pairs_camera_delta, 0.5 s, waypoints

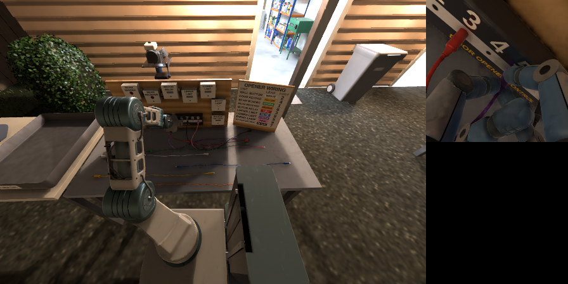R -251 -119 955, 1 -7 100, 100 2 -1, 2, tips 0 -7 156, 25 0 158, 0 14 157, 24 0 99. Base. Head -90 48. Camera 726, 0 -67 -74

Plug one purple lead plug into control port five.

position x=+1 y=+0 z=+0 rotation rx=+0.3 ry=+0.1 rz=+0.0 grip=+15 thumb thumb_x=+0 thumb_y=-9 thumb_z=-1 index index_x=+0 index_y=+0 index_z=+0 middle middle_x=+0 middle_y=+6 middle_z=+0 ring ring_x=+0 ring_y=+0 ring_z=+0 | base forward=+0 left=+0 turn_left=+0.0 | head pan=+0.1 tilt=+0.0
